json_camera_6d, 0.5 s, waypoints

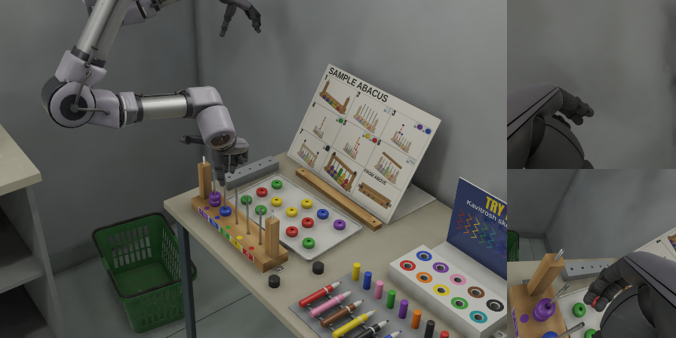R -70 13 1641, 1 84 55, 23 -53 81, 42, tips 15 18 124, 23 75 125, 5 75 125, -11 40 63, -27 38 56. L -42 -437 2070, 0 83 55, -93 20 -29, 96, tips 15 12 123, 26 -105 124, 5 -106 125, -16 -106 122, -40 -102 103. Base. Camera 1073, 0 -83 -55
{"right": {"position": [-0.070, 0.013, 1.641], "rotation": [-0.973, -0.116, 0.199, 0.230, -0.533, 0.814], "gripper": 0.042, "thumb": [0.015, 0.018, 0.124], "index": [0.023, 0.075, 0.125], "middle": [0.005, 0.075, 0.125], "ring": [-0.011, 0.040, 0.063], "little": [-0.027, 0.038, 0.056]}, "left": {"position": [-0.042, -0.437, 2.070], "rotation": [0.355, 0.516, -0.780, -0.935, 0.200, -0.293], "gripper": 0.096, "thumb": [0.015, 0.012, 0.123], "index": [0.026, -0.105, 0.124], "middle": [0.005, -0.106, 0.125], "ring": [-0.016, -0.106, 0.122], "little": [-0.040, -0.102, 0.103]}, "base": [0.000, 0.000, 0.000]}

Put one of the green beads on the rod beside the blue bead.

{"right": {"position": [0.000, 0.059, 1.707], "rotation": [-0.995, -0.055, 0.088, 0.104, -0.549, 0.829], "gripper": 0.042, "thumb": [0.015, 0.018, 0.124], "index": [0.023, 0.076, 0.125], "middle": [0.005, 0.076, 0.125], "ring": [-0.011, 0.040, 0.066], "little": [-0.027, 0.038, 0.058]}, "left": {"position": [-0.042, -0.437, 2.070], "rotation": [0.355, 0.517, -0.779, -0.935, 0.201, -0.293], "gripper": 0.096, "thumb": [0.015, 0.012, 0.123], "index": [0.026, -0.105, 0.124], "middle": [0.005, -0.106, 0.125], "ring": [-0.016, -0.106, 0.122], "little": [-0.040, -0.102, 0.103]}, "base": [0.000, 0.000, 0.000]}
